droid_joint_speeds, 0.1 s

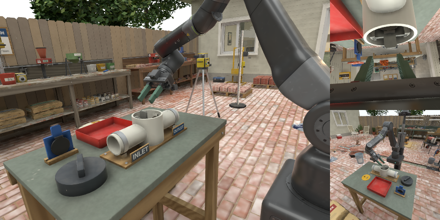R joints 6 44 66 53 87 69, 606 81 166, -6 81 -58, -100 -7 1, 46. Torso joints 446. Base. Camera 71 542 332, 66 -69 -29, -73 -68 -5

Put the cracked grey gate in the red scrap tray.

[-0.05, -0.06, 0.18, 0.07, -0.09, -0.11, 0.58, 0.000, 0.000, 0.000, 0.00]
